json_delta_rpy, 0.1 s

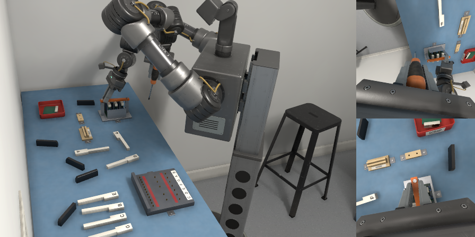R 554 -48 92, 37 28 -88, 60 -80 0, 15. L 317 -13 268, 21 -23 -95, 96 22 16, 29. Base. Camera -79 1337 892, 17 -85 -50, -96 -25 9

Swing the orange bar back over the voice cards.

{"right": {"position": {"x": 0.2, "y": 0.0, "z": -1.4}, "rotation": {"roll": -0.3, "pitch": 0.5, "yaw": 0.0}, "grip": 0.00}, "left": {"grip": 0.00}}
